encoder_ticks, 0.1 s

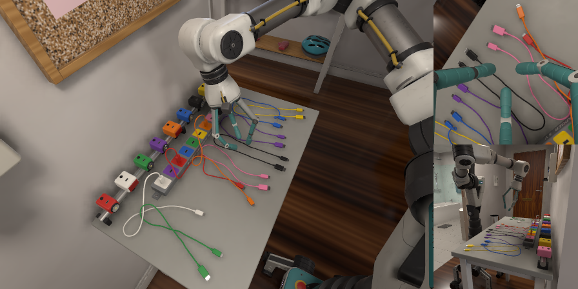R joints 122 49 -107 119 124 -93 59, 436 -190 161, -33 -1 -95, 94 13 -32, 30, tips 0 -21 200, 19 11 200, -19 11 200. Torso joints 277. Base. Camera 277 201 681, 32 -53 -79, -88 -47 -4
3436,2601,836,3400,3456,986,2720,30,0,-21,200,19,11,200,-19,11,200,277,0,0,2048

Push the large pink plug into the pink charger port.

3401,2539,837,3397,3531,961,2732,30,0,-22,200,19,11,200,-19,11,200,277,0,0,2048
